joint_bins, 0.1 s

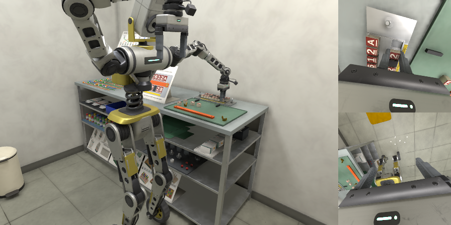R joints 148 39 -115 99 -45 98 -126, 364 -173 1267, 0 0 -100, 0 -100 0, 110. L joints 47 105 -95 65 -56 54 -50, 146 712 887, 0 0 -100, 1 -100 0, 25. Torso joints 464. Base. Camera 839 -754 1326, -60 73 -34, 76 64 2

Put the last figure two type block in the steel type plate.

128 128 128 128 128 128 128 255 128 128 128 128 128 128 128 81 128 128 128 128
